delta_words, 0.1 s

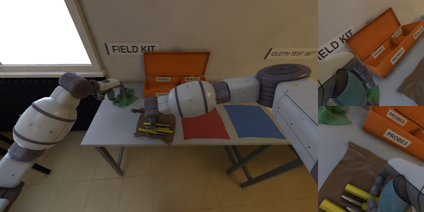R -30 613 438, -4 98 -18, 22 18 96, 0, tips 24 43 133, 27 72 136, 9 56 79. L -229 443 512, 11 97 23, -41 25 -88, 29, tips 21 -33 153, 30 -83 155, 6 -83 155. Base. Head 0 45. Camera 1446, 0 71 71, 100 0 0

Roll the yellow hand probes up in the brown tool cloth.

R down 3 close 1t500504498i501495497m500500500 L right 0 open 1t500499500i500501500m500501500 B500500500
